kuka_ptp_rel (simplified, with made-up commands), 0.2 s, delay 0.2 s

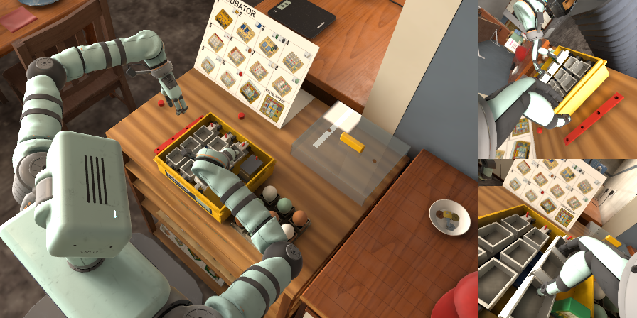R joints 64 13 -61 96 57 -103 120, 465 111 936, -3 27 -96, 100 0 -3, 70, tips 13 -1 105, 18 81 105, 3 81 105. L joints 73 75 -75 76 159 -87 -62, 499 336 983, 0 1 -100, 6 100 1, 26, tips 13 -20 104, 18 -59 105, 3 -59 105. Torso joints 280. Base. Camera 6 -380 1999, 40 37 -84, 68 -74 0

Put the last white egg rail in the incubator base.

R: PTP_REL {A1 -0.23, A2 -0.02, A3 -0.59, A4 0.00, A5 -1.13, A6 0.10, A7 0.02}
R: GRIP(55.3)
L: PTP_REL {A1 0.01, A2 -0.08, A3 -0.01, A4 -0.12, A5 0.02, A6 -0.05, A7 -0.01}
L: GRIP(26.4)
